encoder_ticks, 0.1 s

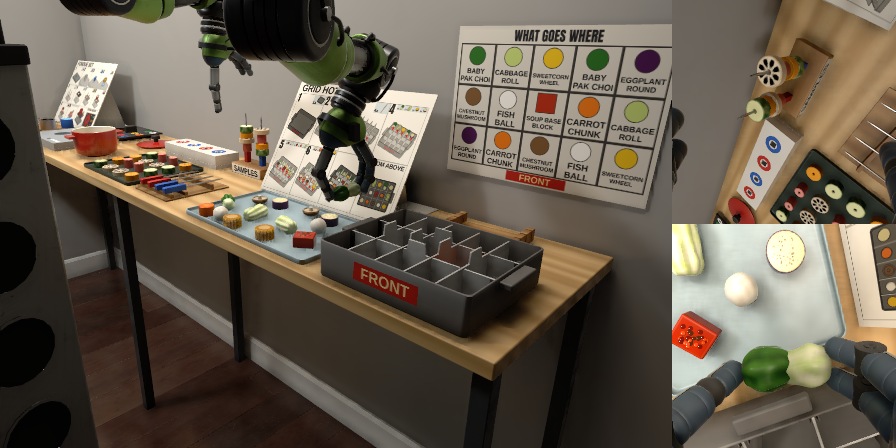R joints -6 10 76 22 -112 37, 490 -141 107, 13 -1 -99, 87 -47 12, 54, tips 0 -35 146, 12 36 147, -12 36 147. L joints 6 30 70 -4 -108 -1, 705 294 252, 53 10 -84, -84 -5 -54, 126, tips 0 75 145, 12 -74 147, -12 -74 147. Torso joints 816. Base. Camera -323 -551 369, 83 44 -35, 47 -88 1
1977,2163,2917,2298,776,2469,54,0,-35,146,12,36,147,-12,36,147,2111,2393,2848,2008,822,2038,126,0,75,145,12,-74,147,-12,-74,147,816,0,0,2048

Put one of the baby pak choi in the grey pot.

2023,2141,2949,2353,807,2573,39,0,-32,145,12,33,147,-12,33,147,2111,2393,2848,2008,822,2038,126,0,75,145,12,-74,147,-12,-74,147,816,0,0,2048
